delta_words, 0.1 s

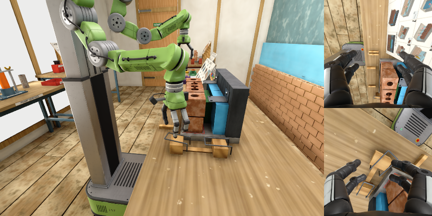R 38 309 524, 0 100 2, -34 -2 94, 68, tips 18 -47 147, 18 37 138, -18 34 135, -18 -37 138. L 152 120 1193, 0 100 0, 98 0 -17, 98, tips 18 57 146, 18 -57 146, -18 -56 147, -18 57 146. Base. Camera 1167, -1 40 92, 100 3 0

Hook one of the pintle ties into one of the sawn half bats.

R right 1 down 3 cw 10 close 17t500509492i500489493m500490496r500510493 L right 0 close 1t500500500i500500500m500500500r500500500 B500500500
